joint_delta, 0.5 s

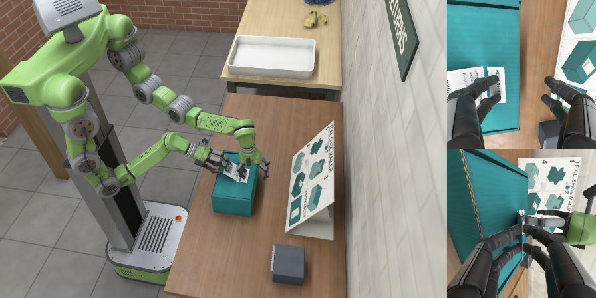R joints -44 -15 13 109 -24 -72 69, 512 6 161, 88 0 -47, 47 0 88, 0, tips 18 -5 147, 18 8 147, -18 7 146, -18 -6 146. L joints -20 27 35 40 139 114 -17, 636 5 141, 16 0 -99, 99 1 16, 76, tips 18 46 146, 18 -46 146, -18 -45 146, -18 45 147. Torso joints 772. Base. Camera 779 -924 1305, -19 66 -73, 97 22 -6

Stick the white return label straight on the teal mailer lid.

R492493501507497493508519t500484499i500512500m500513500r500485500 L499489496510505484511499i500501502m500497501r500500500 B500500500
